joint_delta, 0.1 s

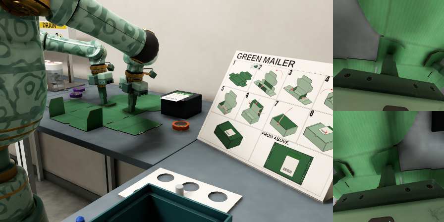R joints 65 18 -81 69 94 -85 78, 513 -79 19, 1 16 -99, -7 -98 -16, 0. L joints 66 17 -82 63 98 -85 66, 527 88 19, -1 -15 -99, -6 -99 16, 0. Torso joints 407. Base. Camera -390 -905 392, 77 56 -30, 59 -81 -1

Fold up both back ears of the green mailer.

R499499499498499500499501 L499500499499498502499500
